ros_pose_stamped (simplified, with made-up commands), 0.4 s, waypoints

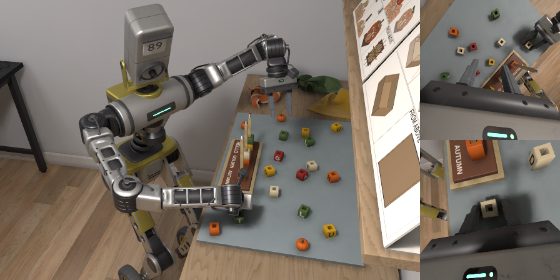R 439 45 33, -39 51 -77, 80 60 0, 47. L 409 275 277, 34 -16 -93, -43 -90 0, 47. Base. Camera 1155 -653 1027, -62 51 -59, 66 75 -4
right_pose: {position: {x: 0.4386, y: 0.0447, z: 0.0333}, orientation: {x: -0.418, y: -0.842, z: -0.151, w: 0.306}}
right_gripper: {position: 0.0472}
left_pose: {position: {x: 0.4094, y: 0.2747, z: 0.2765}, orientation: {x: 0.958, y: -0.215, z: 0.185, w: 0.042}}
left_gripper: {position: 0.0472}
base: {forward: 0.0000, left: 0.0000, turn_left: 0.000}

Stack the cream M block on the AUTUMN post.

right_pose: {position: {x: 0.4385, y: 0.0445, z: 0.0336}, orientation: {x: -0.419, y: -0.841, z: -0.151, w: 0.306}}
right_gripper: {position: 0.0000}
left_pose: {position: {x: 0.4094, y: 0.2748, z: 0.2765}, orientation: {x: 0.958, y: -0.215, z: 0.185, w: 0.042}}
